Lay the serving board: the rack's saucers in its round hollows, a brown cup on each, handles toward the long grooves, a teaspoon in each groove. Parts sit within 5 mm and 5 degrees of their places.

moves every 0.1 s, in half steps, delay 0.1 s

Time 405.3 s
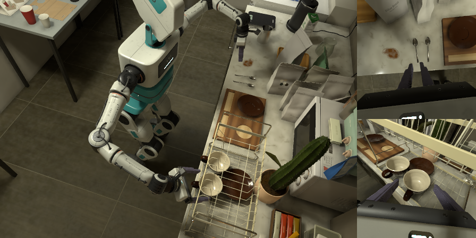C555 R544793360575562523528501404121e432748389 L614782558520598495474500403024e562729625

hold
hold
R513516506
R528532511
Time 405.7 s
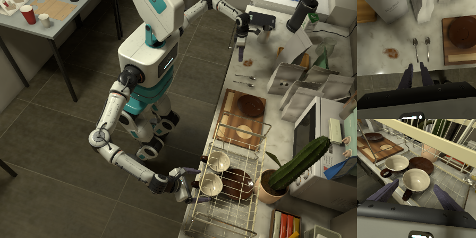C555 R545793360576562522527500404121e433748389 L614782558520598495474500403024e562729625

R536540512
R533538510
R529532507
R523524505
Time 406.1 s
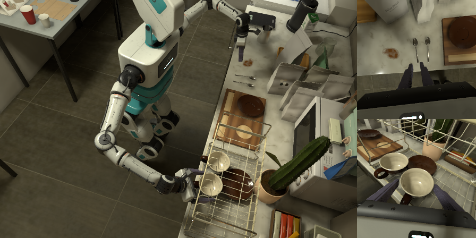C555 R552802362575562522528500404121e438751388 L614782558520598495474500403024e562729625

R515514504
R508508501
R504504502
hold
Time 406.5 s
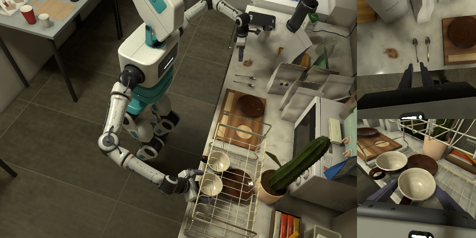C555 R555805363575562522528500404121e441753388 L613782558520598495474500403024e562729625

hold
hold
R502500500500500498460
R502500500500500498460
R500500500500500500460
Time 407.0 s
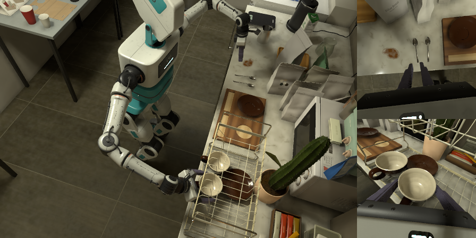C555 R555805363576561522527500404121e441753388 L614782558520598495474500403024e562729625

R500500500500500500460
R500500500500500500490
R500496500500500500490
R496478502500500500490
R489456505502502500500
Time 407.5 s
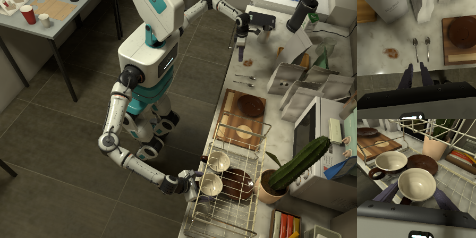C555 R555805363576562522528500404104e441753388 L614782558520598495474500403024e562729625

R476438515
R463432527502502498500
R459440545
R461452563
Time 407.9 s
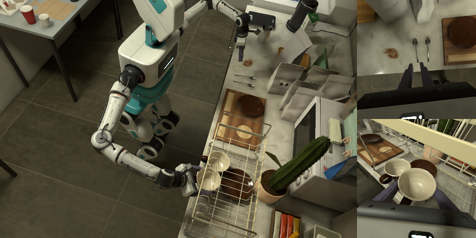C555 R550793366576561521526501403104e433749389 L614782558520598495474500403024e562729625

R468462583502496500500
R474472598502494502500
R483480607500494502500
R489486608500494500500
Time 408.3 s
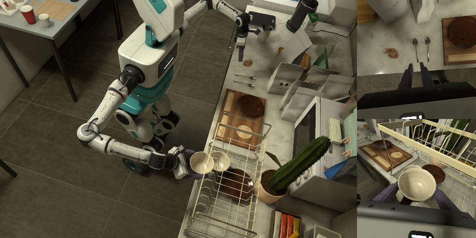C555 R543785384576561522527501404104e420743393 L614782558520598495474500403024e562729625

R497492609500494502500
R503496610500494502500
R507498610500494502500
R513498609
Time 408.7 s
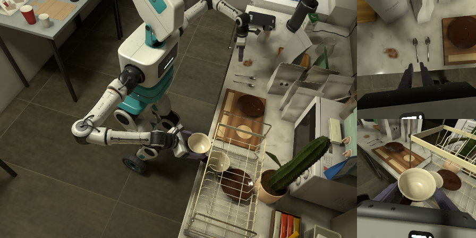C555 R542783408574563524530500405104e416741395 L614782558520598495474500403024e562729625

R523500606500496502500
R535502603502496502500
R548502595502498502500e593530471
R559504587
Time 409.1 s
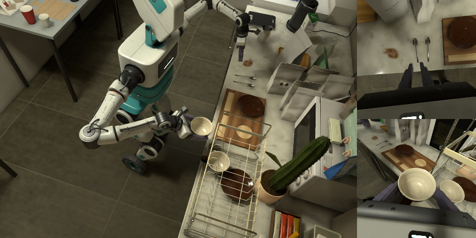C555 R547783431573564526533501406104e426745391 L613782558520598495474500403024e562729625

R570504578500502500500
R579504571500506500500
R585504566500508498500
R588504562500508498500
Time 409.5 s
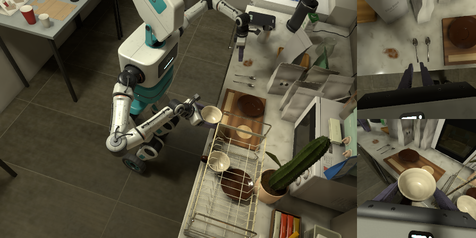C555 R562785449573564524531501405104e454753387 L614782558520598495474500403024e562729625

R590506558502508498500e621522534
R589506556502510498500e614514543
R591506555500510498500
R591506553500510498500
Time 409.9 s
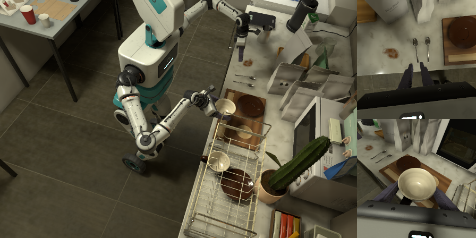C555 R582786463575563519525501403104e482758394 L614782558520598495474500403024e562729625

R591508551500510498500
R593510551500510498500
R593512551502510498500
R593516549502510498500e568500576
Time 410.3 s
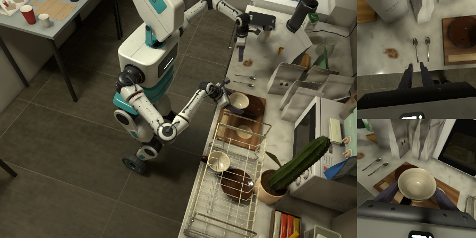C555 R602788475577563513517500401104e503761409 L614782558520598495474500403024e562729625

R590522545500512498500
R584526542500512498500
R560532531500508500500
R536530518500506500500
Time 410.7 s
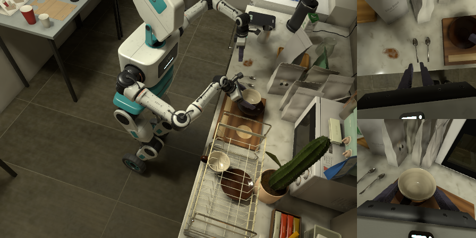C555 R622792486578562507509500400104e518761428 L614782558520598495474500403024e562729625

R517518504
hold
hold
hold
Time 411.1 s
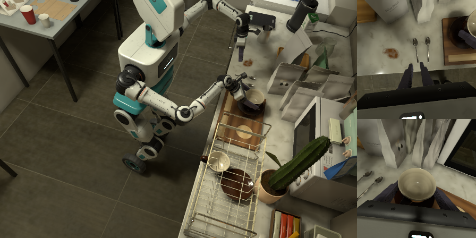C555 R627796489579562505506500400104e520763434 L614782558520598495474500403024e562729625

R498520500500498500500
R496540500
R496538498502498500500
R498524500
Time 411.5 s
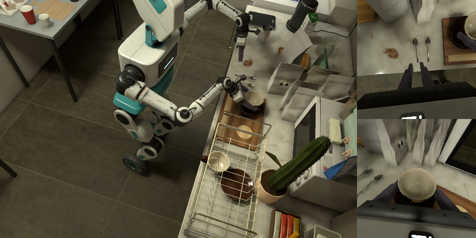C555 R627801489578562505507500400104e519765434 L614782558520598495474500403024e562729625

R500512500
R500506500500500500517
hold
R498504500
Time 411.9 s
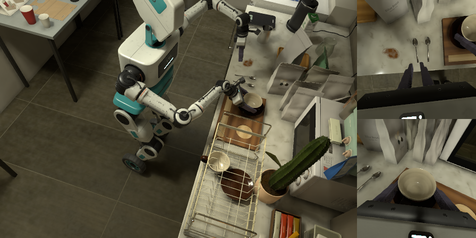C555 R627804489579562506508501400104e518767434 L614782558520598495474500403024e562729625

hold
hold
hold
R486482498
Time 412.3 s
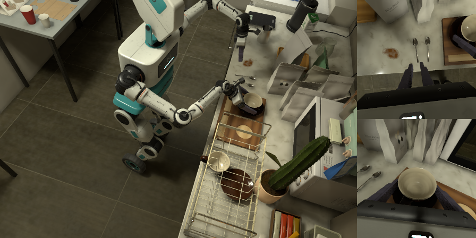C555 R626805489578562507508501400121e518767434 L614782558520598495474500403024e562729625

R471466497e495482476
R463462496502502500500
R459466497504502500500
R449468494508504501500
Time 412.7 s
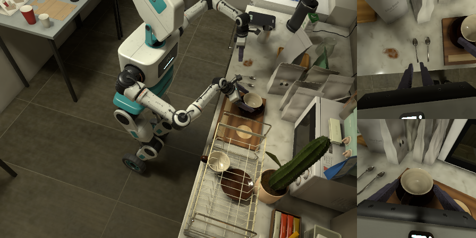C555 R620798488579561507507502400121e517765429 L614782558520598494474500403024e562729625

R439470491512506501460
R429472480516508500460
R423472465520510502460
R423476449523512503500e442508435
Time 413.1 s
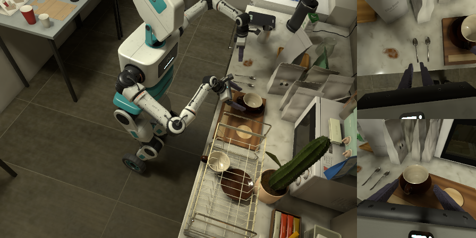C555 R605791485579561509502512401121e511767421 L614782558520598494474500403024e562729625

R424482435523512503460e429506430
R425488429522514501460e417510432
R426490424522514501460
R430492422523514503460
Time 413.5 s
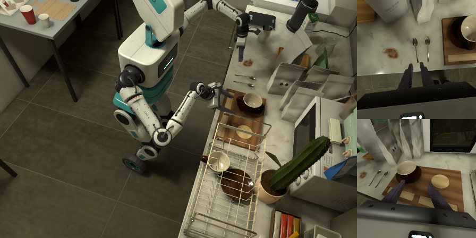C555 R588787471579560512492529405068e496769406 L614782558520598494474500403024e562729625

R432496420523514503462
R434498417523514503500
R434498417523514503500
R436496417523516503500e373468465
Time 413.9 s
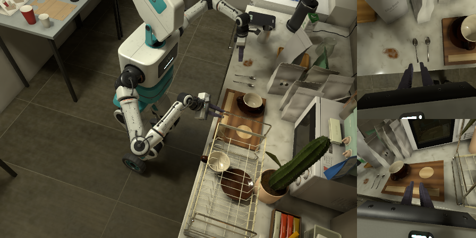C555 R573786453580559514482545413020e472769394 L614782558520598494474500403024e562729625

R437498415523516503500e370452476
R439498413522516501500
R441498413522518501500
R447498410524522501500
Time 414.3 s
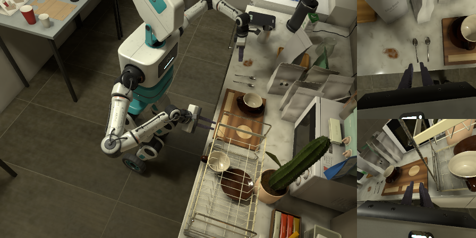C555 R559786434580558514471559425020e443760389 L614782558520598494474500403024e562729625

R456500403524524499500
R463502398524524499500
R473502394524524499500
R481504394524526499500
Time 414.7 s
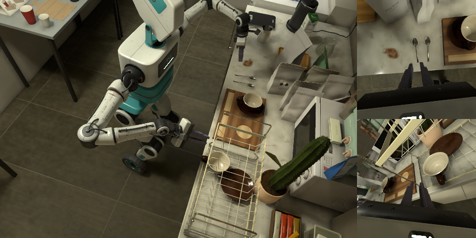C555 R550786412583555510459572444020e421745393 L613782558520598494474500403024e562729625

R485508395526526497500
R494512398526526497500
R502516403526526497500
R513524410526526497500
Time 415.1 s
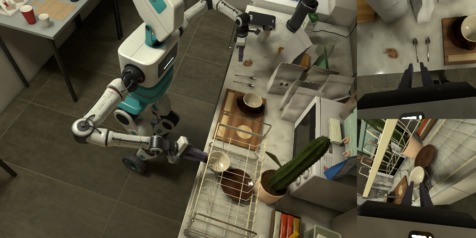C555 R548788389585552504452581468020e416739395 L613782558520598494474500403024e562729625

R522530415526526495500
R534536429524524495500
R542540449522522495500
R541536469516518496500
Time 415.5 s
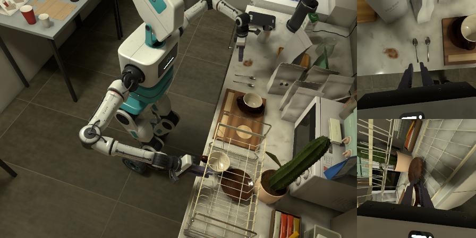C555 R554794372587549498451587493020e422746392 L613782558520598494474500403024e562729625

R534528484510510499500
R521514493504504500500
hold
hold
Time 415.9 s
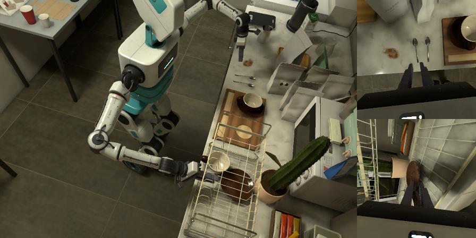C555 R560800369588548496452588502020e429754391 L614782558520598495474500403024e562729625

hold
R510514497
R522530495500502498500
R532532496e532524496
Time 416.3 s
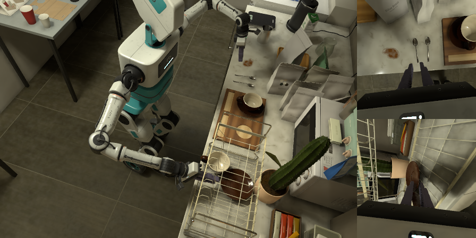C555 R562802369588548495452588502020e430755391 L613782558520598494474500403024e562729625

R534524496e534520496
R532514498500500500500
R526510499
R520508500
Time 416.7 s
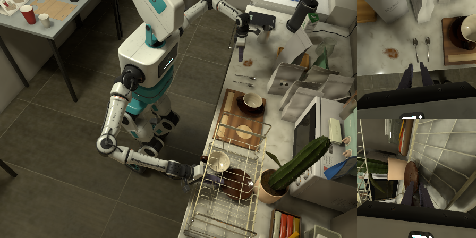C555 R569806368588547495453588502020e437760390 L614782558520598495474500403024e562729625

R514504498
R508502499
hold
hold
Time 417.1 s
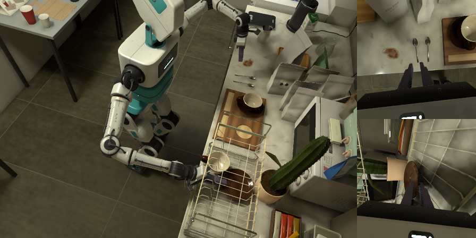C555 R571807368588547495453588502020e440762390 L614782558520598495474500403024e562729625

hold
R500500500500500500480
R502500500
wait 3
R500494498
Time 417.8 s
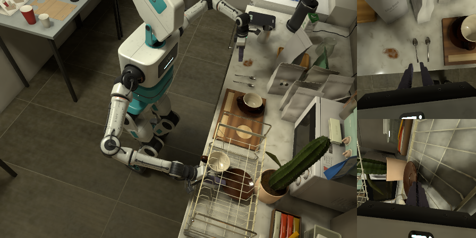C555 R572808368588548495452588503004e441762390 L614782558520598495474500403024e562729625

R496486482502502498500
R491476463
R480466452503506496500
R468458452507508493500
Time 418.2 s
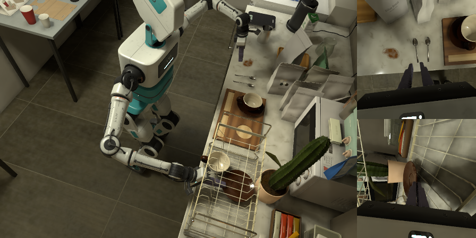C555 R571805364588548495452588504004e441762390 L614782558520598495474500403024e562729625

R459454465505506491500
R456454485503500494500
R447452512502494496500
R438452536500488496500
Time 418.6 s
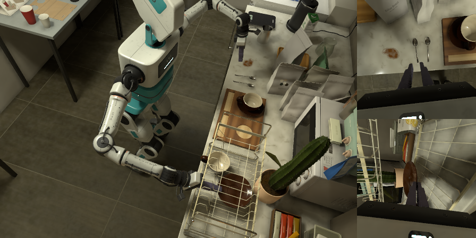C555 R562796356589544494456590509004e433757390 L614782558520598495474500403024e562729625

R430460557498482498500
R428470571496478500500
R429480581494476501500
R432490587494474501500e449434530
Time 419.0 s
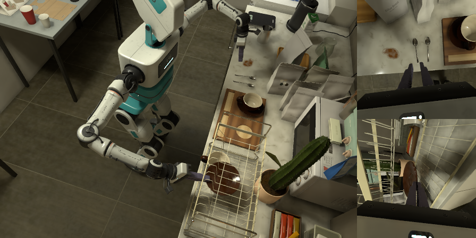C555 R547787367590544504456590502004e419742394 L614782558520598495474500403024e562729625

R434496591494474501500e454464532
R439498592496474500500e452476534
R441504596496474500500e456488534
R446508599494474501500e458502533
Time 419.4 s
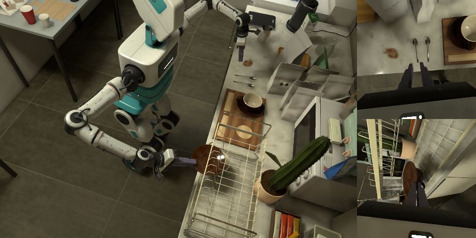C555 R533786387587545519456589490004e408731401 L614782558520598495474500403024e562729625

R456512604494474501500e465510528
R469514607496474500500e470518522
R489516606496476500500e487520508
R510516601496480498500
